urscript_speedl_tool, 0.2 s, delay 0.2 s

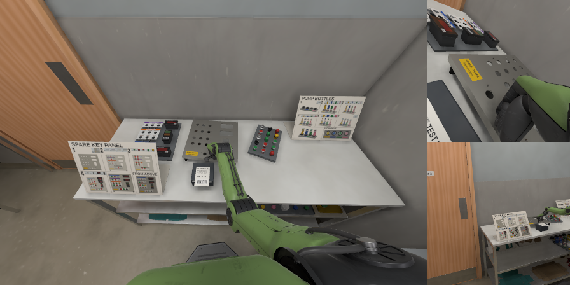R -12 719 493, 0 100 2, -36 -2 93, 0, tips 21 44 80, 15 59 127, 6 44 74, -10 40 66. Base. Camera 779, 0 77 64, 100 0 0

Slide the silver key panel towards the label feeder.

speedl(in_tool([0.000, 0.000, 0.000, 0.00, 0.00, 0.00]), a=5)
rq_move(255)
set_thumb([0.000, 0.000, 0.000])
set_index([0.000, -0.008, -0.006])
set_middle([0.000, 0.000, 0.000])
set_ring([0.000, 0.000, 0.000])
set_base([0.000, 0.000, 0.00])
